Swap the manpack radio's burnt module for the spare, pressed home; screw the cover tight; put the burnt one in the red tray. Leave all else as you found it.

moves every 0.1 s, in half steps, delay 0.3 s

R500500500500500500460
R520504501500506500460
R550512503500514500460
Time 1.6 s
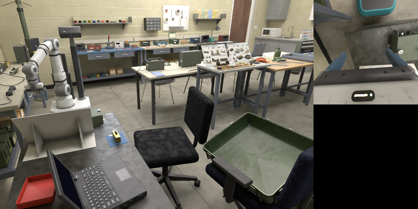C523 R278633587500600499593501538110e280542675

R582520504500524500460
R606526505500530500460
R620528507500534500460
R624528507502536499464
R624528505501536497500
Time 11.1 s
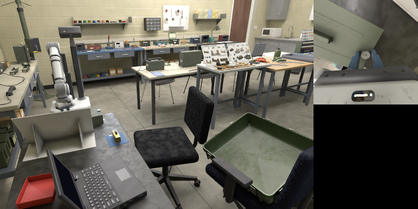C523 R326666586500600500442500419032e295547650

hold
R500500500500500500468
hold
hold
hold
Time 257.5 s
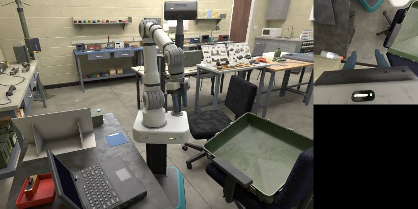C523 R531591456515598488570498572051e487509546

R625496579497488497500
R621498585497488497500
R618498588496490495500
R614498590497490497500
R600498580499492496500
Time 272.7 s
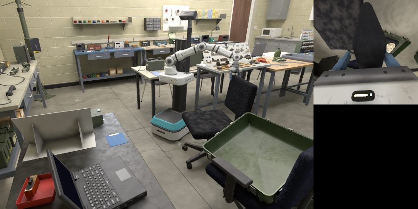C523 R701644748494593464598512515082e622565805

R494496496498502501490
R497496497498502501490
R497496497498502501490
hold
hold
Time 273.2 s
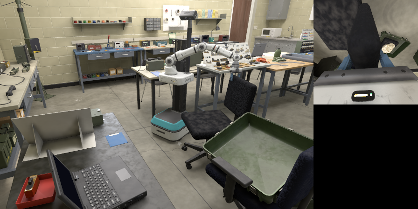C523 R701644748495593465598512516066e622565805

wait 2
R473496495498498501500
R450496493498494501500
R428496484499492503500
R419496470499496503500
R415496455500500504500
R411496444500502504500
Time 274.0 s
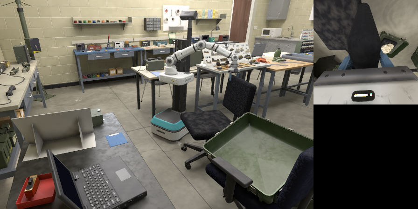C523 R697644748497593464597511520065e619559805

R409496433
R408496430
R409496427
R410496429
R410496429
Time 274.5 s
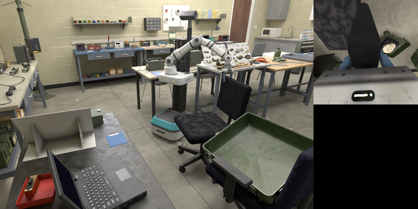C523 R677645737499593464596510524065e608547801

R412496430
R412496430
R415496431
R412496430
R413496432
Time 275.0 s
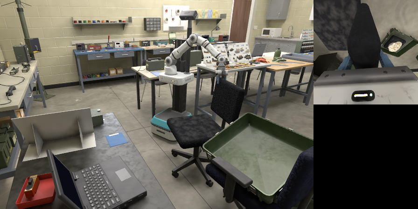C523 R657645721499593465597510524065e597542793

R413496432
R413496432
R413496432
R415496433
R425496441
